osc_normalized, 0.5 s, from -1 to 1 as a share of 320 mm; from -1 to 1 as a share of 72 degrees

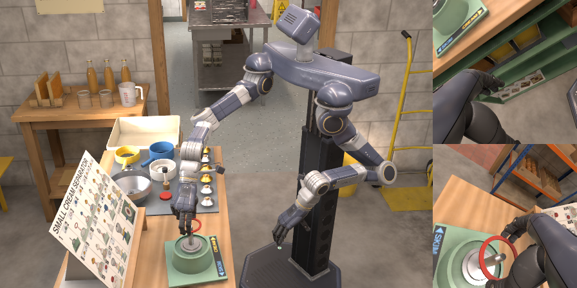R 623 150 173, 0 0 -100, 71 71 0, 68, tips 16 4 124, 24 88 125, 6 87 125, -10 42 56, -22 41 51. L 264 256 38, -23 6 -97, -89 39 23, 96, tips 15 12 123, 21 -106 124, 4 -106 125, -13 -107 122, -28 -104 102. Base. Camera 1122 1143 1093, -46 -74 -49, -85 53 -2

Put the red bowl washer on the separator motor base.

[0.002, -0.001, -0.117, -0.007, 0.003, 0.000, -0.11, 0.000, 0.000, 0.000, 0.000, 0.000, 0.000, 0.000, 0.000, 0.000, 0.000, 0.000, 0.000, 0.000, 0.000, 0.000, 0.000, 0.000, 0.000, 0.000, 0.000, 0.000, -1.00, 0.000, 0.000, 0.000, 0.000, 0.000, 0.000, 0.000, 0.000, 0.000, 0.000, 0.000, 0.000, 0.000, 0.000, 0.000, 0.000, 0.000, 0.000]
